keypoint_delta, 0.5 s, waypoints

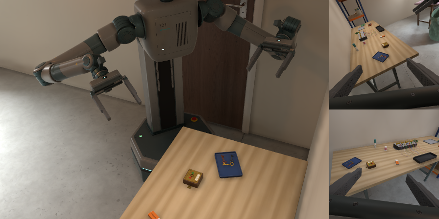R -215 806 1047, 52 43 -74, -84 10 -53, 128. L 367 777 1221, -58 44 -68, -71 14 69, 128. Camera 1026, -4 62 79, 100 7 0

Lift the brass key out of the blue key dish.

R500532500500500501500500501 L500533500
